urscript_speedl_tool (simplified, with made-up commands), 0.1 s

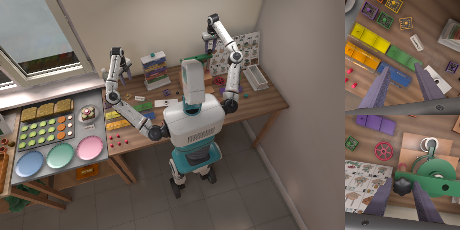R 226 1061 1255, 0 100 0, -96 0 -27, 45. L -384 1083 1000, 0 100 0, 57 0 82, 53. Base. Camera 1391, -5 84 54, 100 5 0

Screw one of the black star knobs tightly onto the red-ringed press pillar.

right: speedl(in_tool([0.000, 0.001, -0.003, -0.01, 0.00, -0.06]), a=5)
right: rq_move(194)
left: speedl(in_tool([0.000, 0.000, 0.000, 0.00, 0.00, 0.00]), a=5)
left: rq_move(150)
set_base([0.000, 0.000, 0.00])
